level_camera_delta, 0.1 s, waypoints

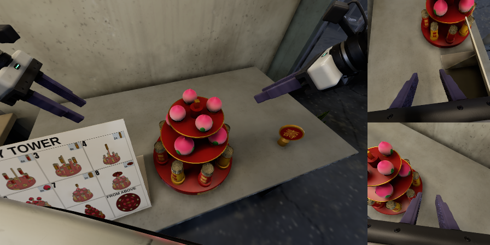R 232 279 340, -40 82 41, 72 0 69, 36. L -309 314 311, 44 89 14, 31 0 -95, 57. Base. Head 12 50. Camera 542, 0 77 64, 100 0 0

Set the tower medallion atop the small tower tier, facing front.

R546525501500499499500 L500499500500500501500 B500500500 E498500
